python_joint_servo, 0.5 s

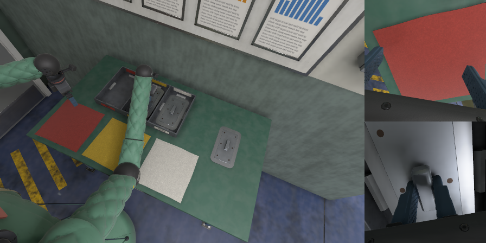R joints 31 -8 -17 78 2 -110 19, 841 11 830, 0 0 -100, 2 -100 0, 22. L joints 29 55 -40 124 61 -102 27, 599 310 942, 0 0 -100, -41 -91 0, 110. Torso joints 795. Base. Camera 267 -377 1735, 50 13 -86, 40 -91 10
right.servo_j([0.547, -0.147, -0.299, 1.361, 0.031, -1.915, 0.326])
right.gripper.move(0.022)
left.servo_j([0.508, 0.954, -0.697, 2.165, 1.060, -1.783, 0.473])
left.gripper.move(0.110)
torso.move(0.795)
base.move(0.000, 0.000, 0.000)

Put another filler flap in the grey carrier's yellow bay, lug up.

right.servo_j([0.545, -0.148, -0.299, 1.355, 0.032, -1.907, 0.327])
right.gripper.move(0.000)
